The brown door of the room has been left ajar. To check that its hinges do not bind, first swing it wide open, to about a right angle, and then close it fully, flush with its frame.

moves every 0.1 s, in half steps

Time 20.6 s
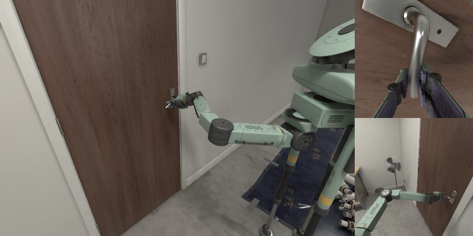C526 R483608541424535555548587511016e544591418

R493478490471500527500
R493478490471498527500
R493478493471498527500
R493478493472498526512
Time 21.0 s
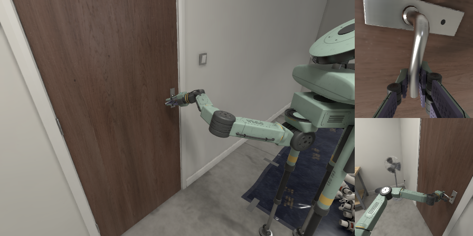C526 R482602540418530548530595492016e545583420

R494486494482498516500
hold
R499500499499500501500
R504498499500500500517
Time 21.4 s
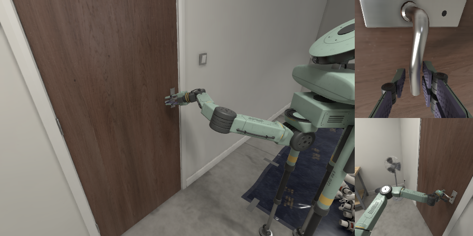C526 R481601539415528545523596484028e546580422

R525494488500500500500
R552484475500500500527e511474472
R577476464
R591472458500500500524
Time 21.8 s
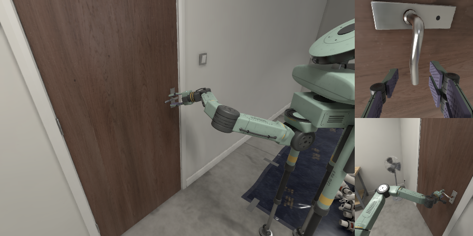C526 R491598534415527546522596484055e548575416

R590476459e508496457
R577480464e502510466
R548488477e501508482
hold
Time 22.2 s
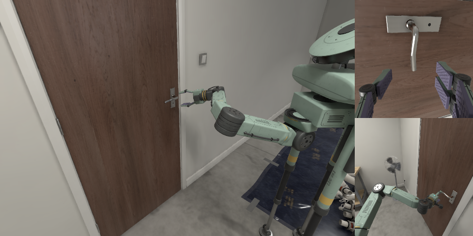C526 R506594527415527546522596484070e550575409

hold
hold
hold
hold
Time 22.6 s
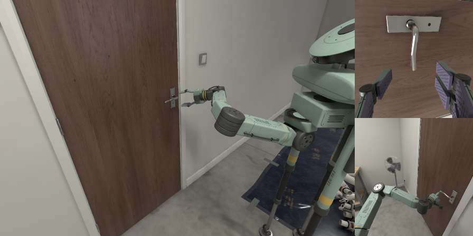C526 R506594527415528545523596484070e550575409

hold
hold
hold
hold
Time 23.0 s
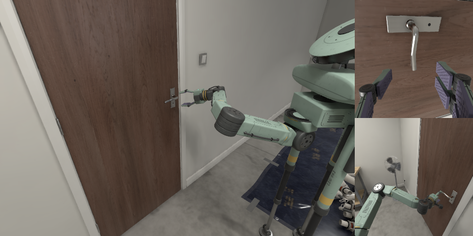C526 R506594527415528545523596484070e550575409

hold
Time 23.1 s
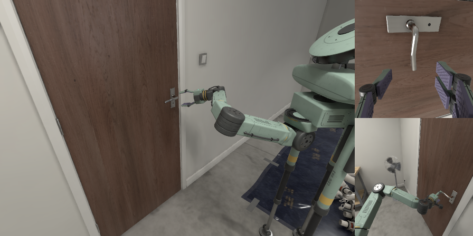C526 R506594527415528545523596484070e550575409

hold
hold
hold
hold
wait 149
done
